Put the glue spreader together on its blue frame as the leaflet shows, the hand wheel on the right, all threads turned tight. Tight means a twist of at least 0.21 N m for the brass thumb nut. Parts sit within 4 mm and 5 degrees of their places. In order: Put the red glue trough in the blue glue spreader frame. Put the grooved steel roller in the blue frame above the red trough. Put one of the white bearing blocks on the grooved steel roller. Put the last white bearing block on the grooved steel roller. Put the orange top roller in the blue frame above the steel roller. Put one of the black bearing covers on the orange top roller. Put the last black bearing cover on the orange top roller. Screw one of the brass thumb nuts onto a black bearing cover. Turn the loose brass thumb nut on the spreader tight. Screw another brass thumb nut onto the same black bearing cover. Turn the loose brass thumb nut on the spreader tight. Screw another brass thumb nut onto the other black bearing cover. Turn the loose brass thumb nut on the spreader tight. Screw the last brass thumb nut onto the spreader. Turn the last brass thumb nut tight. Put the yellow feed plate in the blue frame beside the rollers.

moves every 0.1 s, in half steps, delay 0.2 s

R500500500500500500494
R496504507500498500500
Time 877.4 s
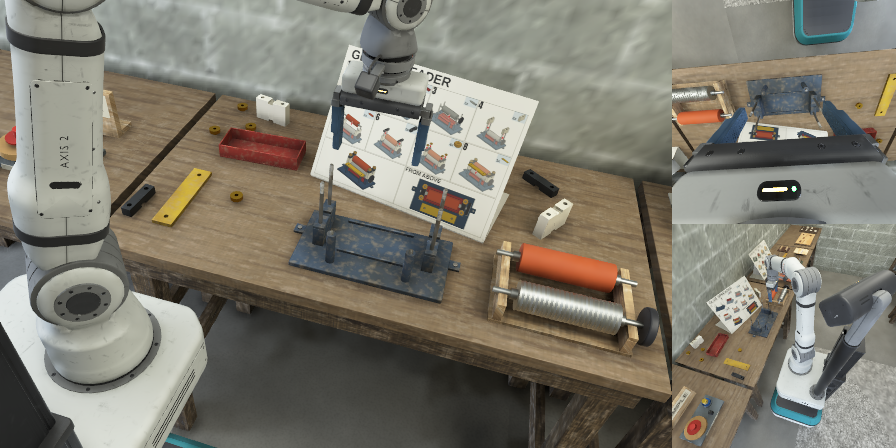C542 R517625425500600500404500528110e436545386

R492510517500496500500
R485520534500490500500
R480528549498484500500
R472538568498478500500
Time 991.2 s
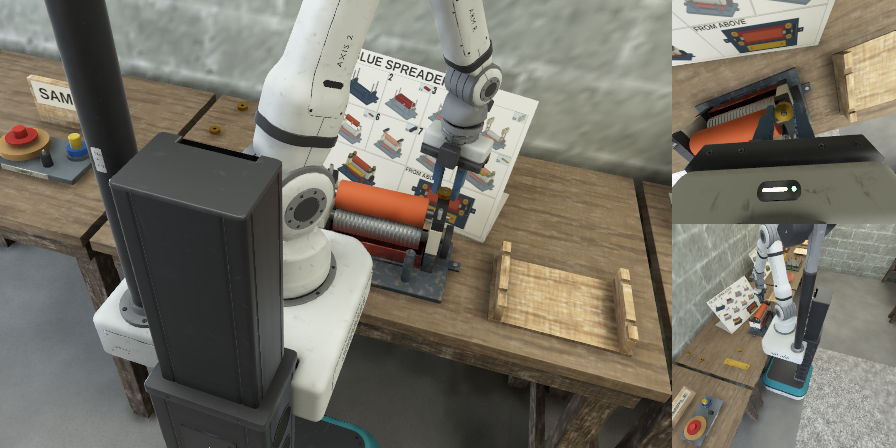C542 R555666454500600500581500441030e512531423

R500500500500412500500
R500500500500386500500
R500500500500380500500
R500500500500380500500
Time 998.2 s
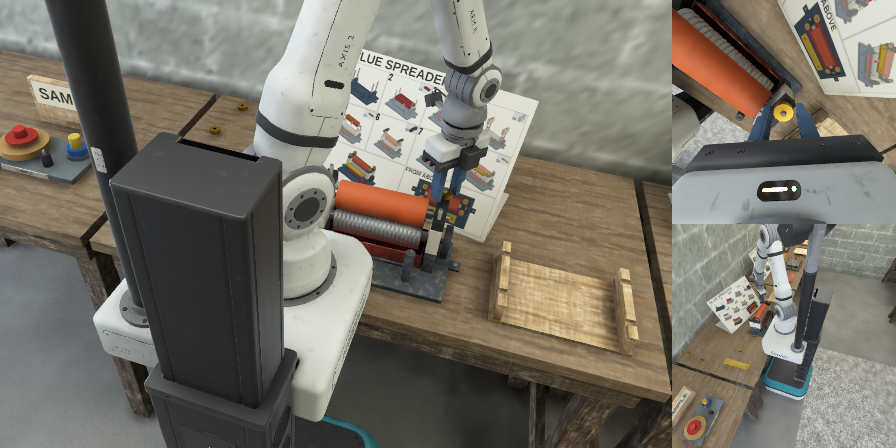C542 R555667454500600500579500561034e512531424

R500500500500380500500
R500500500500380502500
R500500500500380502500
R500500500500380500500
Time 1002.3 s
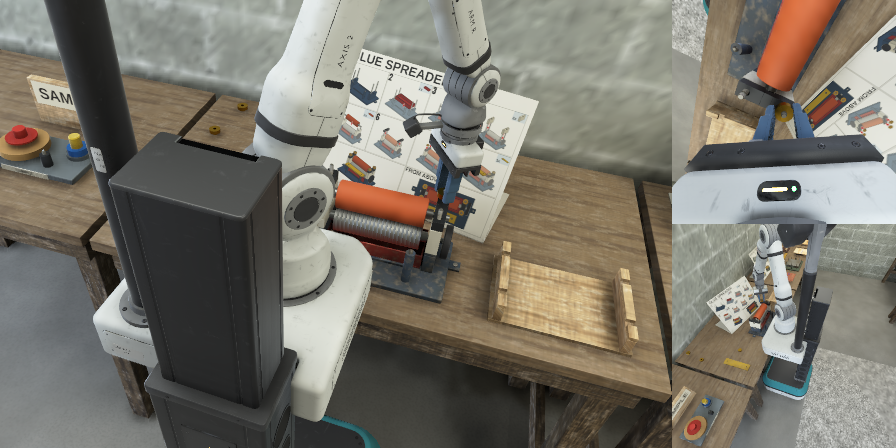C542 R554667454500600500483500599025e512531424

R504500499500620500500
R502500498500620500500
R502500498500620500500
R502500498500620500500
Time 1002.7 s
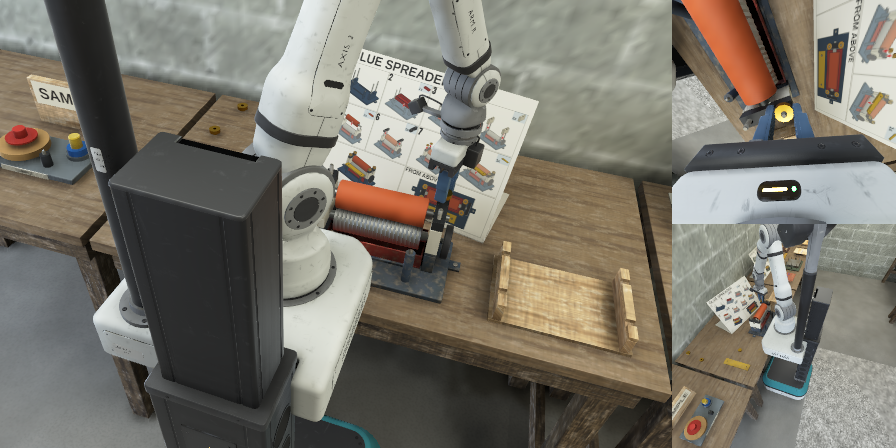C542 R555667454500600500563500578025e512531424

R502500498500620500500
R502500498500620500500
R500500498500620500500
R500500498500612500510
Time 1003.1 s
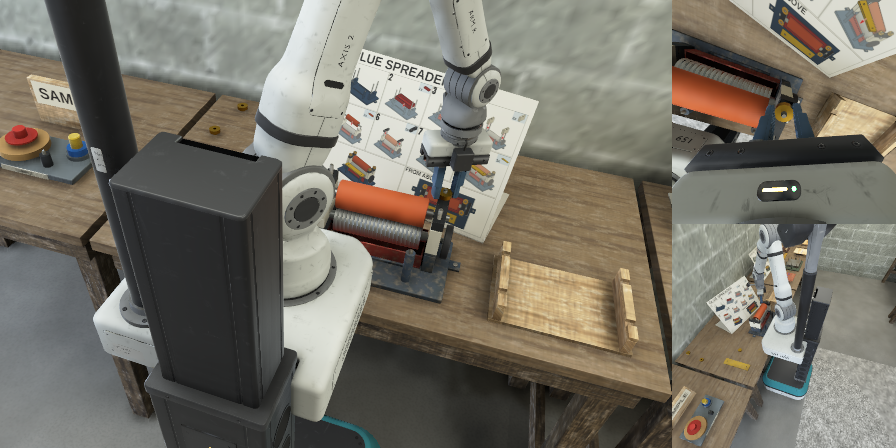C542 R555667454500600500600500505025e513531424

R500500498500574500509
R500500498500524500500
R500500498500458500500
R500500498500406500500
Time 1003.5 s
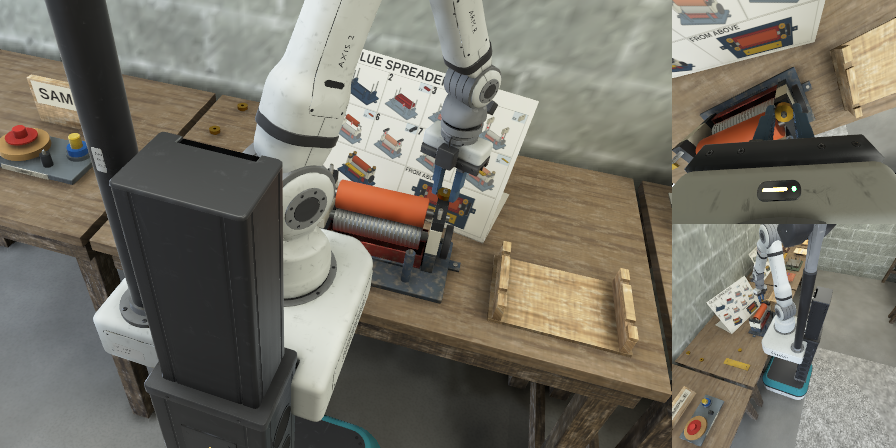C542 R555667454500600500578500437025e513531424

R500500500500380500500
R500500500500376500500
R500500500500376500500
R500500500500376500500
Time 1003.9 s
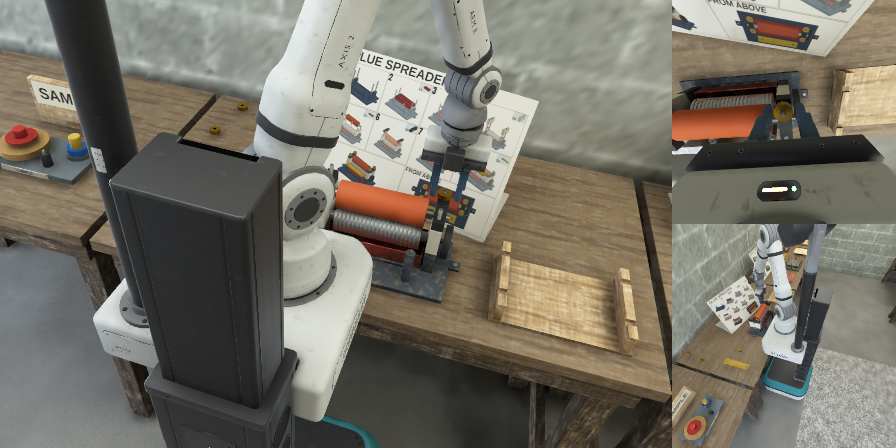C542 R555667454500600500599500483034e513531424

R500500500500376500500
R500498500500376500500
R500498500500376500500
R500500500500376500500
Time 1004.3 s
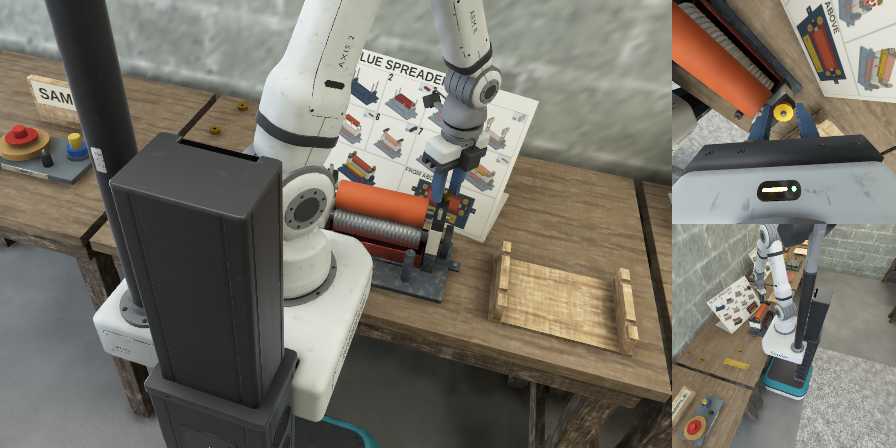C542 R555667454500600500576500565034e513531424

R500500500500376500500
R500500500500376500500
R500500500500378500500
R500500500500378500500
